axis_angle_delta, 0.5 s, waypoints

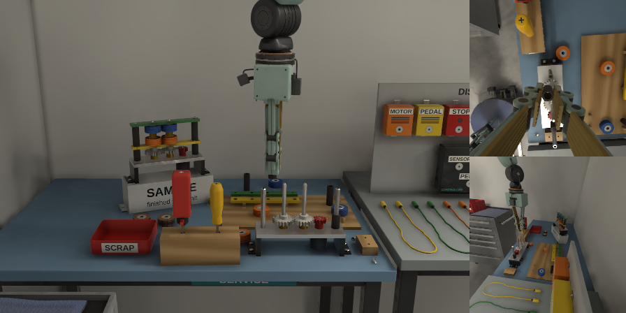R 713 204 205, 0 0 -100, 75 -66 0, 19. Camera -236 840 563, 84 -47 -29, -49 -87 0

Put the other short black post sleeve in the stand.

position: 1.7 1.3 -2.1; rotation: 0.02 -0.01 1.00 11.4; gripper: 1.0
